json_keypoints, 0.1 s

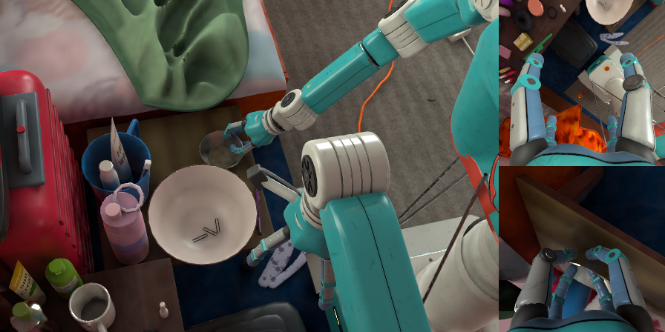R 381 -479 275, 57 -22 -79, 36 93 0, 23, tips 0 -18 123, 17 0 122, 0 18 122, -19 0 123. L 419 -12 789, 0 0 -100, 0 -100 0, 126, tips 0 73 123, 73 0 123, 0 -73 123, -73 0 123. Camera 604 212 1489, -17 -45 -88, -97 23 7
{"right": {"points": [312.1, -452.3, 370.2, 372.9, -499.1, 275.5, 388.3, -459.2, 275.4], "thumb": [0.0, -18.4, 123.0], "index": [17.3, 0.0, 122.2], "middle": [0.0, 17.8, 122.4], "ring": [-18.6, 0.0, 122.6]}, "left": {"points": [418.9, -11.9, 909.4, 418.7, -84.9, 789.4, 418.6, 61.2, 789.4], "thumb": [0.0, 72.7, 123.1], "index": [72.8, 0.0, 123.1], "middle": [0.0, -72.8, 123.1], "ring": [-72.8, 0.0, 123.1]}}

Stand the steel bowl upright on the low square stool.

{"right": {"points": [311.7, -453.2, 374.1, 365.5, -517.8, 279.4, 394.9, -442.1, 279.2], "thumb": [0.0, -38.4, 123.0], "index": [38.2, 0.0, 122.5], "middle": [0.0, 37.8, 123.4], "ring": [-39.4, 0.0, 122.9]}}
